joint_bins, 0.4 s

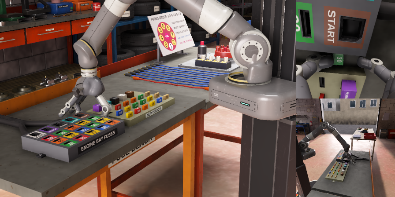R joints 41 48 -22 95 11 49 -23, 383 -489 -17, 0 0 -100, 44 -90 0, 46, tips 0 -36 158, 30 124 158, 0 33 160, -30 122 159. Torso joints 774. Base. Camera 1146 989 563, -55 -79 -29, -82 58 -2

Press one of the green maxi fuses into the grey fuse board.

131 135 128 114 125 137 127 77 128 128 128 128 128 128 128 128 128 128 128 128 128 128 128 128
